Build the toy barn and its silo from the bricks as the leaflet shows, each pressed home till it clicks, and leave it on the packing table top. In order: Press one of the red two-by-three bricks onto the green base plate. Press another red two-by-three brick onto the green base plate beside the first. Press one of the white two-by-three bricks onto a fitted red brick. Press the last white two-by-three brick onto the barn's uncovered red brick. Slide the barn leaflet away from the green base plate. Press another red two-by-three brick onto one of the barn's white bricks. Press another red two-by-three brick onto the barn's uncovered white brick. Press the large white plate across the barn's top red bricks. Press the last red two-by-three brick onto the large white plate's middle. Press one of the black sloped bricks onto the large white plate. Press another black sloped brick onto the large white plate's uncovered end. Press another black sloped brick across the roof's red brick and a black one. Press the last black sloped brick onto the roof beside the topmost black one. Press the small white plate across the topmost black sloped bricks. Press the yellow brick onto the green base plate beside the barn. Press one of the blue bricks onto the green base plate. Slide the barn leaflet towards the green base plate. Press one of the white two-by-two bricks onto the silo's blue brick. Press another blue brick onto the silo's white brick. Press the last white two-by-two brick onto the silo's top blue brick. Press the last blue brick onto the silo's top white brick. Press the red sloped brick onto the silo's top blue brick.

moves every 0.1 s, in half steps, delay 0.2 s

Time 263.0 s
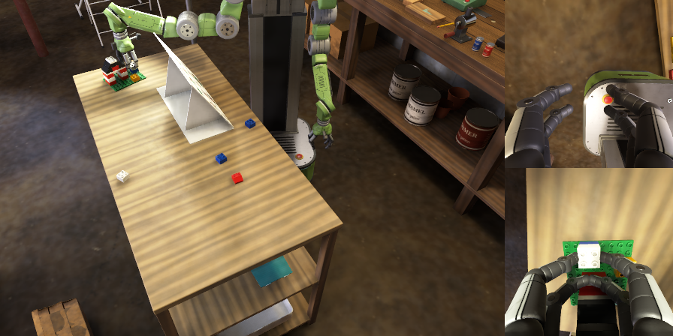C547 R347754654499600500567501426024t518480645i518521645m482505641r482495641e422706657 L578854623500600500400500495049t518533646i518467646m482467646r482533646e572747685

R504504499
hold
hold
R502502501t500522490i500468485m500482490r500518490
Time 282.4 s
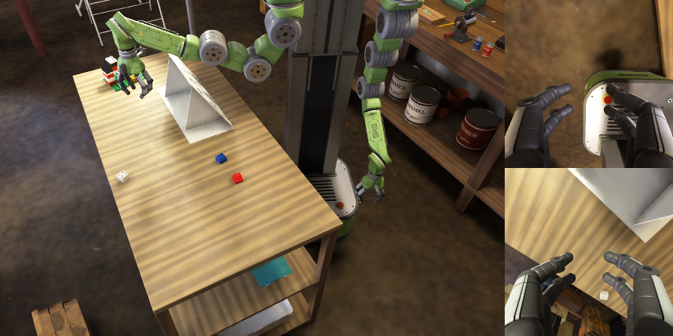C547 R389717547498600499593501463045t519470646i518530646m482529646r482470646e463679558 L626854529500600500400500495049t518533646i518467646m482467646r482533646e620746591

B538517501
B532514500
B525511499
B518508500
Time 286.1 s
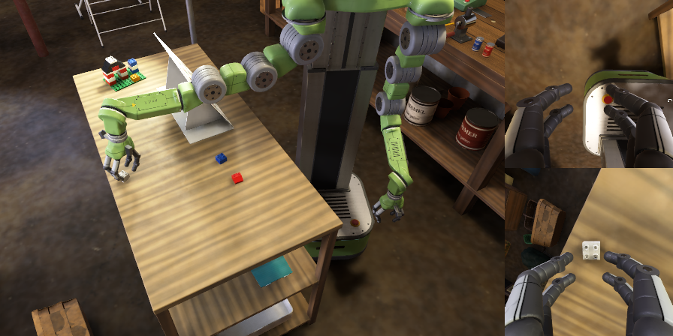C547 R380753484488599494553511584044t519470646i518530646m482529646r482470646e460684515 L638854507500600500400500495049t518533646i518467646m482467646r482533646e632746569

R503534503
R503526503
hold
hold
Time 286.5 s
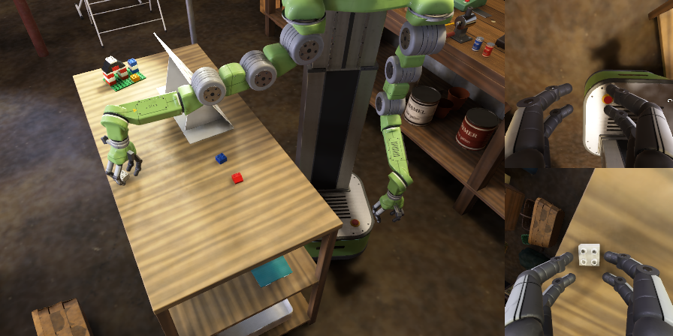C547 R380760484488599494553511584044t519470646i518530646m482529646r482470646e459686515 L638854507500600500400500495049t518533646i518467646m482467646r482533646e632746569

hold
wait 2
R504498501
hold
hold
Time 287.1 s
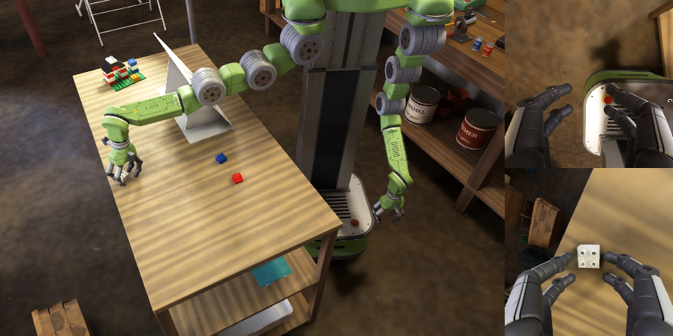C547 R380760484488599494553511584044t519470646i518530646m482529646r482470646e459686515 L638854507500600500400500495049t518533646i518467646m482467646r482533646e632746569

hold
Rt500505500i500495500m500495500r500505500
Rt500511500i500489500m500490500r500510500
Rt500512500i500489500m500489500r500511500
Rt500511500i500489500m500489500r500511500
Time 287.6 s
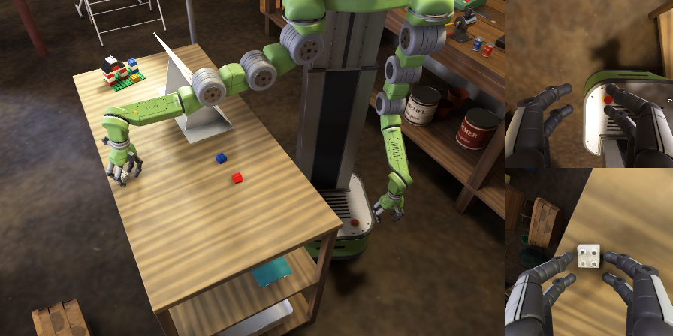C547 R381760484488599494553511584036t519474646i518526646m482525646r482474646e459686515 L638854507500600500400500495049t518533646i518467646m482467646r482533646e632746569

Rt500504498i500493498m500495498r500505498
R505498503t500514493i500477490m500482491r500518492
Rt500524487i500463480m500470483r500529483
R503492503t500527486i500462478m500471483r500529483
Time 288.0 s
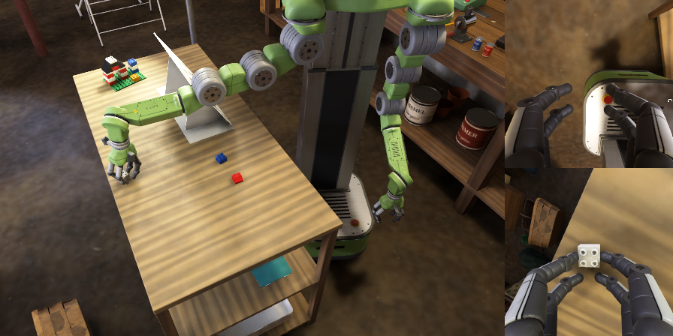C547 R381760484488599494553511584027t519479646i518522647m482513644r482486644e460687515 L638854507500600500400500495049t518533646i518467646m482467646r482533646e632746569

R506466507t500530486i500460478m500478488r500522488
R514438513500502500500
R530430532500508500500t500529487e528536520
R550436552500512498500t500528487r500522487
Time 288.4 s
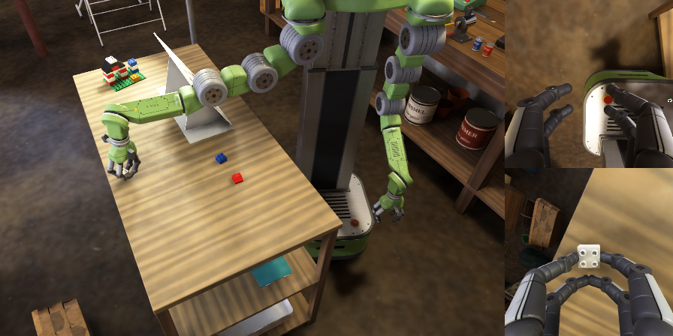C547 R382751486488599494554511583025t519480645i518521646m482504640r482494641e462688517 L638854507500600500400500495049t518533646i518467646m482467646r482533646e632746569

R556440571500514498500
R552440586500516498500
R545446598501514498500
R537454608501512498500e531492550 Le500502500
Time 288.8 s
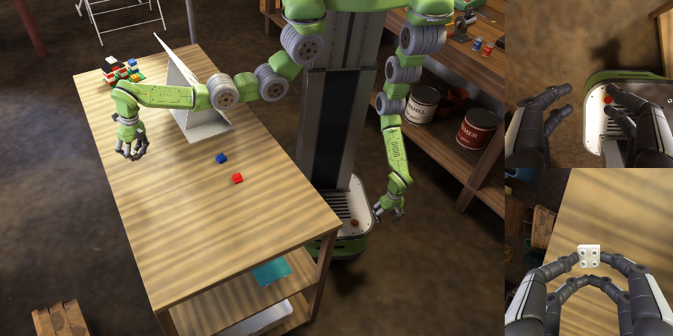C547 R393738502487599495563512577025t519480646i518521646m482504640r482494641e472697525 L638854507500600500400500495049t518533646i518467646m482467646r482533646e632746569

R530460612501510498500e527486551
R526464615501510498500e521484551 Le501496496
R520466617501508498500
R519470619501508498500
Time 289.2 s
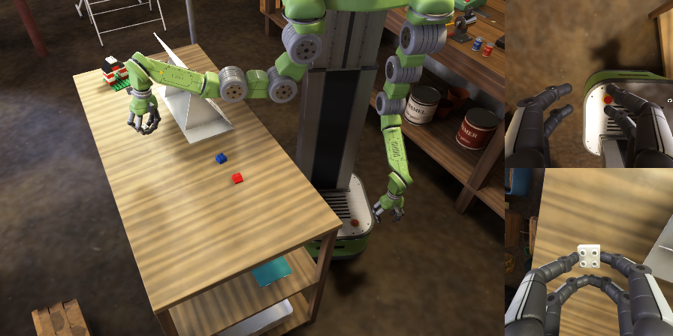C547 R399730526487599496568512572025t519480646i518521646m482504640r482494641e479696536 L638854507500600500400500495049t518533646i518467646m482467646r482533646e632745568

R517468619501508498500
R516470617501508498500
R516472605502508500500
R515476585500506500500
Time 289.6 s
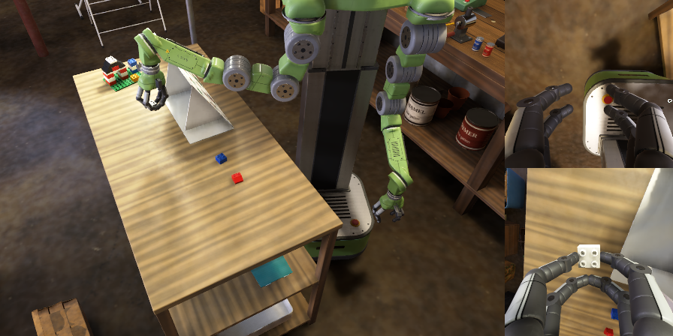C547 R402724549487599496572512569025t519480646i518521646m482504640r482494641e481692547 L638854507500600500400500495049t518533646i518467646m482467646r482533646e632745568

R511484553500504500500
R505494521
hold
R500498500502500500500
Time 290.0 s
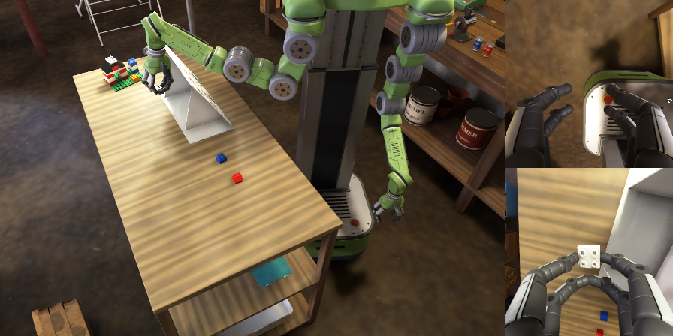C547 R404721561487599497574512566025t519480646i518521646m482504640r482494641e482689552 L638854507500600500400500495049t518533646i518467646m482467646r482533646e632745568

R502498500
hold
B497499500
B491496500
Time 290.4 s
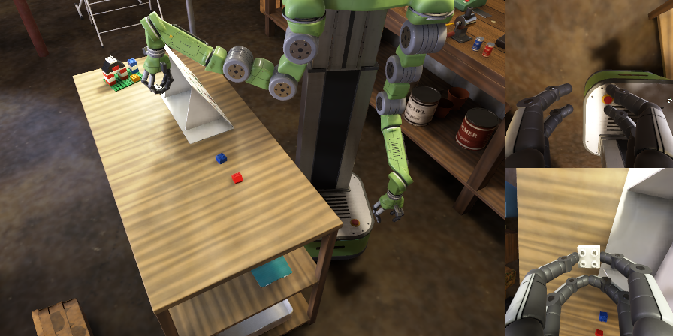C547 R404721561487599497574511566025t519480646i518521646m482504640r482494641e482689552 L638854507500600500400500495049t518533646i518467646m482467646r482533646e632745568

B483492500
B474488500
B466484500
B458480500
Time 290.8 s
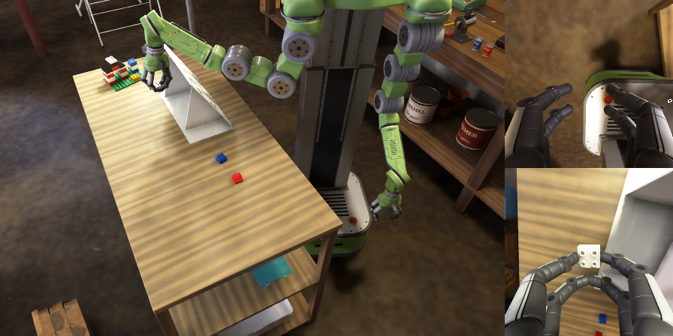C547 R401721567487599498574511566025t519480646i518521646m482504640r482494641e479689559 L635854514500600500400500495049t518533646i518467646m482467646r482533646e628745575

R499500504 B452478500
B448476500
B444474500
B441472500
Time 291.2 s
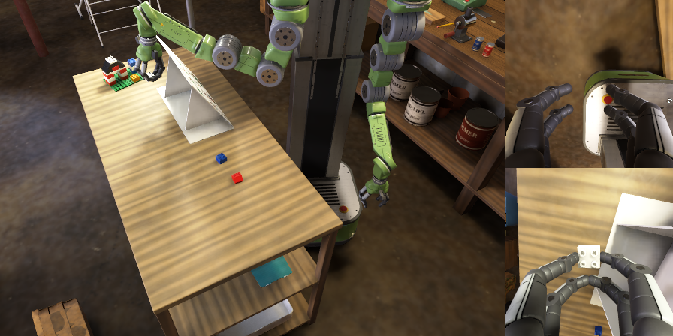C547 R390721588487599497574511566025t519480646i518521646m482504640r482494641e468689579 L624854534500600500400500495049t518533646i518467646m482467646r482533646e618745595

B439471500
B438471500
B439472500
B441473500
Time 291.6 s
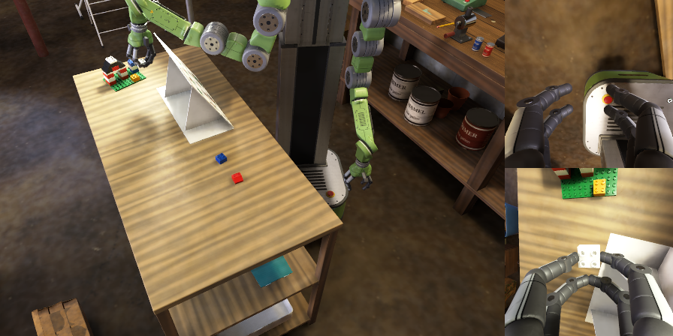C547 R376721614487599497574511566025t519480646i518521646m482504640r482494641e454689605 L610854560500600500400500495049t518533646i518467646m482467646r482533646e604745621

B444474500
B449476500
B454478500
B460481500
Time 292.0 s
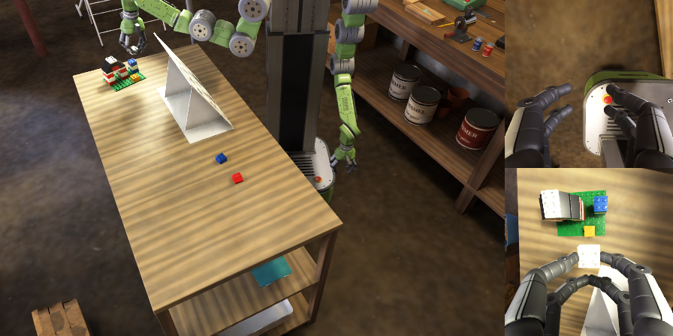C547 R363721638487599497574511566025t519480646i518521646m482504640r482494641e442689629 L597854584500600500400500495049t518533646i518467646m482467646r482533646e591745645

B467485500
B475489500
B484493500
B492496500
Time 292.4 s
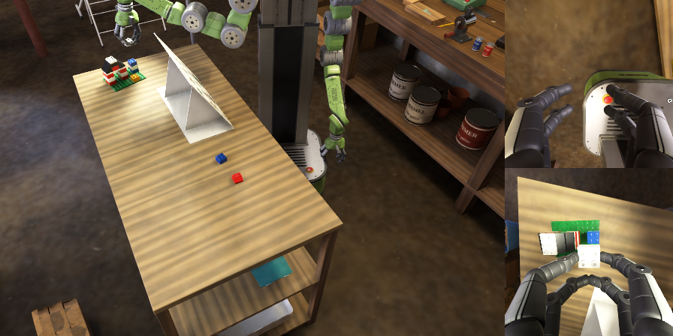C547 R355721654488599497574511566025t519480646i518521646m482504640r482494641e434689644 L589854600500600500400500495049t518533646i518467646m482467646r482533646e583745660

hold
hold
hold
hold
